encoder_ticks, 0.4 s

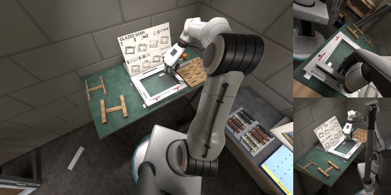R joints -13 33 81 -10 96 -160, 596 168 96, 18 -15 -97, -72 65 -24, 18, tips 21 46 176, 34 84 178, 9 85 178, -14 59 80, -31 59 73. Torso joints 470. Base. Camera 4 178 698, 46 15 -87, 32 -95 0
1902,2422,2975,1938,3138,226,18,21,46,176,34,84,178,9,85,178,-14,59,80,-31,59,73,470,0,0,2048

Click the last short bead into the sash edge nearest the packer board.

1897,2429,2997,1945,3076,248,3,22,59,173,32,76,175,8,79,175,-14,61,79,-30,59,72,470,0,0,2048
